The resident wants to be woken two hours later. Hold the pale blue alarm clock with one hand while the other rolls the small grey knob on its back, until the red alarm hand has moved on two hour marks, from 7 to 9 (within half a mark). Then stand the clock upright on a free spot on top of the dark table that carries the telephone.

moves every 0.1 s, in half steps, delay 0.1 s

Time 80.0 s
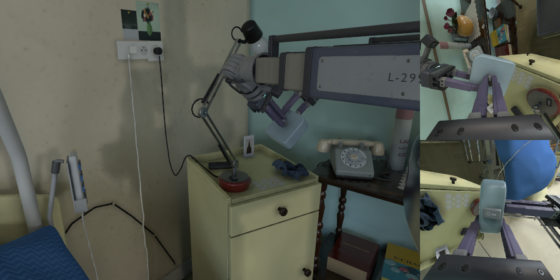C517 R557555470433572483437433461040e610510458 L556552459563567539439574471008e530510413

L500496500550550528500
L500494500546548526500
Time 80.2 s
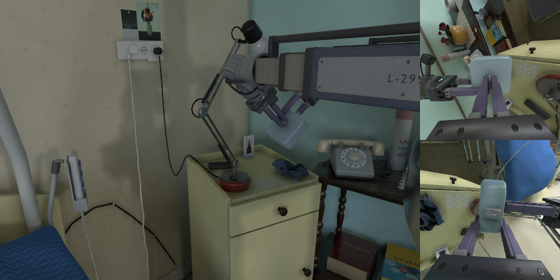C517 R557555470433572483437433461040e610510458 L556552459562567540429570494008e530510413

L500494500531532517500
hold
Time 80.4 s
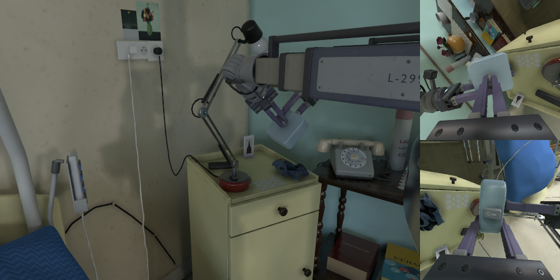C517 R557555470433572483437433461040e610510458 L556552459563567539425566507008e530510413

hold
hold
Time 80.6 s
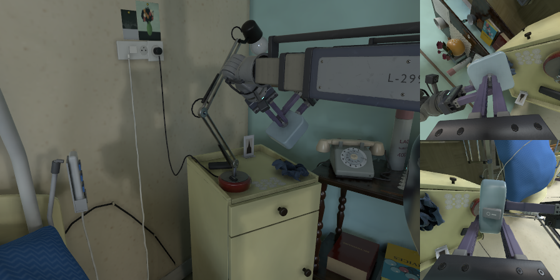C517 R557555470433572483437433461040e610510458 L556552459563567539425566508008e530510413

L500494500500500498530
hold
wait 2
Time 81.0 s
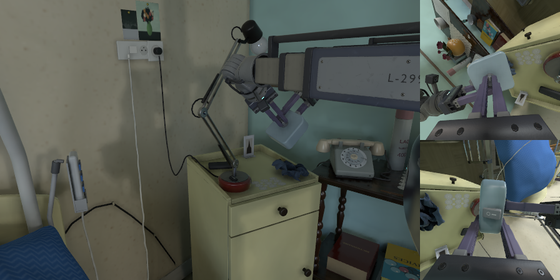C517 R557555470433572483437433461040e610510458 L556552459563567539425566508013e530510413

R498496500500500500500
R500498500
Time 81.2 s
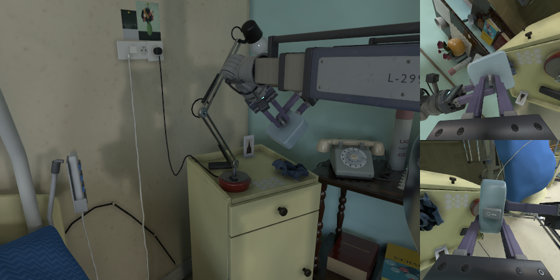C517 R557555470433572483438433461040e610510458 L556552459563567540425566508031e530510413

hold
hold
